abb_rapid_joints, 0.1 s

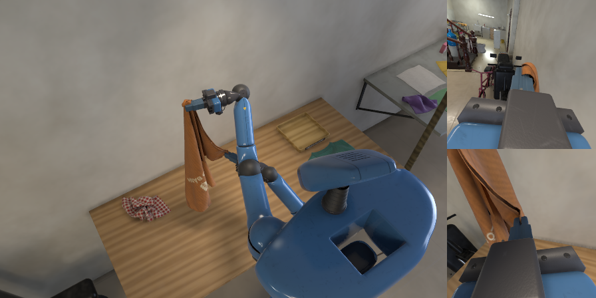R joints -25 13 120 -1 -44 1, 624 36 1342, 91 41 -2, 41 -91 0, 3. L joints -25 80 61 -99 -97 39, 669 185 1699, 23 97 0, 97 -23 0, 2. Torso joints 837. Base. Camera -347 618 2741, 56 -32 -77, -53 -85 -3
T_ROB_R: MoveAbsJ [-25.2,13.1,119.9,-1.2,-44.0,0.6], vmax, fine, tool0;
T_ROB_R: g_MoveTo 2.6;
T_ROB_L: MoveAbsJ [-24.8,80.4,60.6,-99.0,-97.4,38.7], vmax, fine, tool0;
T_ROB_L: g_MoveTo 1.8;
Set_torso [836.8];
Set_base [0.0,0.0,0.0];

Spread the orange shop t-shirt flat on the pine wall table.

T_ROB_R: MoveAbsJ [-19.6,12.8,122.1,10.8,-46.3,-7.8], vmax, fine, tool0;
T_ROB_R: g_MoveTo 0.3;
T_ROB_L: MoveAbsJ [-25.0,77.8,65.5,-97.5,-95.6,36.5], vmax, fine, tool0;
T_ROB_L: g_MoveTo 0.0;
Set_base [0.0,-0.2,0.0];
